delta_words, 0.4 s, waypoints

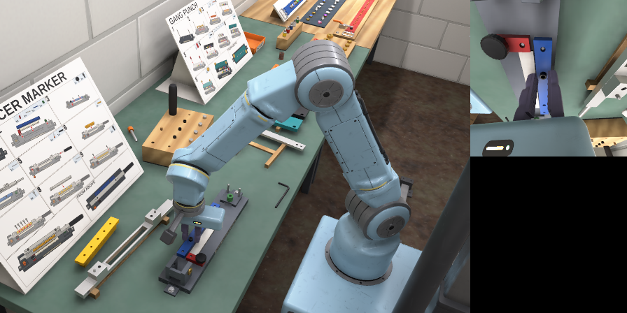R -37 818 736, 0 100 0, -98 0 17, 16. Base. Camera 1717, 5 62 78, 100 -9 0

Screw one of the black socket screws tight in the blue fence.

R right 2 near 7 ccw 53 B500500500
